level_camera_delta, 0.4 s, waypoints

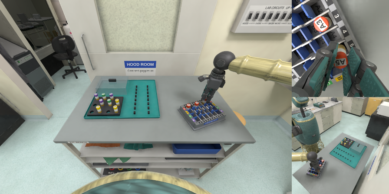R 372 452 510, 0 100 0, 42 0 91, 20. Head 11 42. Camera 554, 0 66 75, 100 0 0

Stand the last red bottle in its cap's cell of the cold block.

R500521500501500500496 E500500
